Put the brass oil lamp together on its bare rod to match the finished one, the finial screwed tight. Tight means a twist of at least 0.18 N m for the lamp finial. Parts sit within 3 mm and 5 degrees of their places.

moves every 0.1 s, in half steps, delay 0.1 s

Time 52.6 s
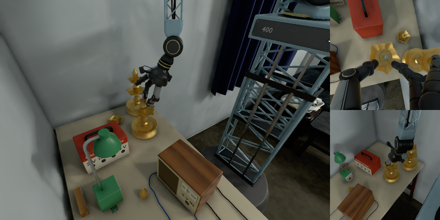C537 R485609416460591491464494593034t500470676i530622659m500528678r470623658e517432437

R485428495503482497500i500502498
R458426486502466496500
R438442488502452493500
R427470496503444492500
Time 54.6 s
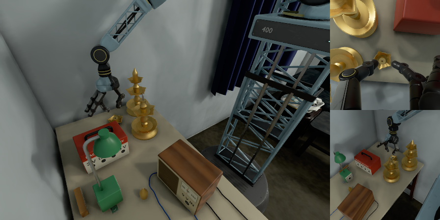C537 R432635427509599486424498435035t500470676i530624657m500528678r470624657e511491467

R493562528504484504500e500560494
R501544513e503536497
R503524503501500501500
hold
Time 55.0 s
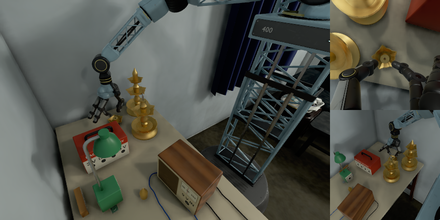C537 R431647433509599489432498427035t500470676i530624657m500528678r470624657e511505464

hold
hold
hold
R500500500
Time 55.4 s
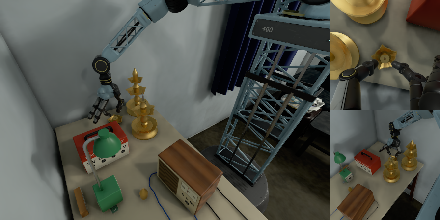C537 R431647433509599489432498427035t500470676i530624657m500528678r470624657e511505464

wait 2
R503516497
R506532495
R506538495
R501532499t500502500m500498500
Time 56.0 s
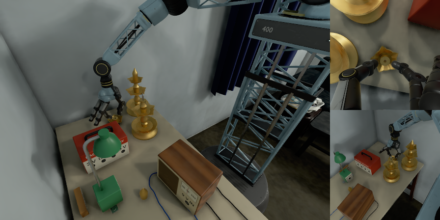C537 R431652432509599489432498427035t500470676i530624657m500528678r470624657e510509463

R503526500t500505500m500495500
R501518499
R499508501t500505500m500495500
Rt500501500m500498500
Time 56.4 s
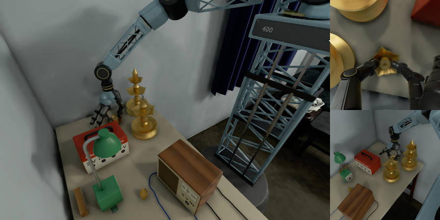C537 R431656432509599489432498427027t500474676i530624657m500525678r470624657e510512461

Rt500504499i500498502m500492497r500498502
Rt500508497i500493506m500485494r500493506
Rt500510496m500482493
Ri500492506r500492506
R500498500t500511497i500492506m500482494r500492506
